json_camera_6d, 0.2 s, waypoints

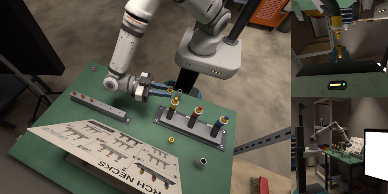R 90 -21 518, 97 19 -11, 22 -82 52, 20. Base. Camera 609, 1 -54 -84
{"arm": {"position": [0.090, -0.021, 0.518], "rotation": [-0.006, 0.535, 0.845, 0.223, -0.823, 0.523], "gripper": 0.020}, "base": [0.000, 0.000, 0.000]}

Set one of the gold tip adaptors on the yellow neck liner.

{"arm": {"position": [0.090, -0.016, 0.524], "rotation": [-0.007, 0.535, 0.845, 0.224, -0.822, 0.523], "gripper": 0.000}, "base": [0.000, 0.000, 0.000]}
